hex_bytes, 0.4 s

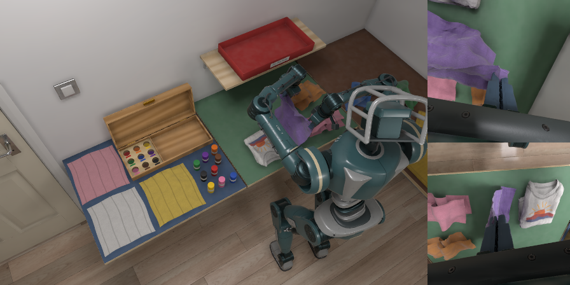R 492 1361 972, -18 98 10, -75 -8 -65, 2. L 376 1358 1164, -12 97 22, -49 -25 84, 2. Base. Camera 1570, 2 84 54, 100 -2 0

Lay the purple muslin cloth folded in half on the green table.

86A6A58DB7EB7EA7FFFF26B97BF90782481E7FEFE7800800800
